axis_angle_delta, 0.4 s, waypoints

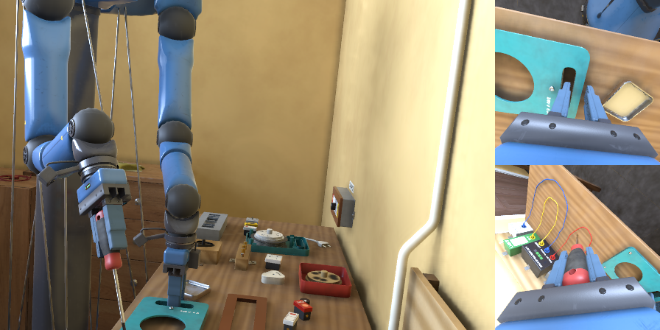R 520 -377 222, 54 -20 -82, -81 14 -57, 33. L 434 -107 26, 0 0 -100, -50 87 0, 29. Base. Camera 1152 -934 489, -55 82 -14, 82 57 9

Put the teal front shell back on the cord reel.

right position: 0.0 0.0 0.0; gripper: 0.0
left position: -0.1 0.1 -0.8; rotation: -0.63 -0.76 -0.19 0.1
base: 0.0 0.0 0.0
